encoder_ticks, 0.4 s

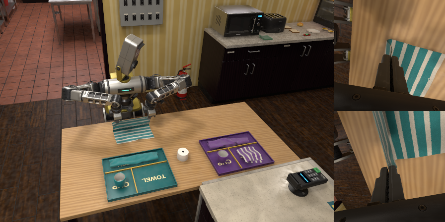R joints 120 32 -104 103 -49 93 -23, 343 -104 121, -31 0 -95, 95 1 -31, 2. L joints 118 35 -104 107 129 -92 -22, 334 114 105, -32 0 -95, 95 0 -32, 2. Torso joints 290. Base. Camera 1707 -229 1178, -77 26 -58, 29 95 4
3410,2412,859,3225,1494,3111,1788,2,3388,2443,859,3269,3520,1000,1801,2,290,0,0,2048

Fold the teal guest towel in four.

3344,2364,844,3094,1515,3167,1716,3,3325,2401,846,3145,3545,945,1730,3,290,0,0,2048
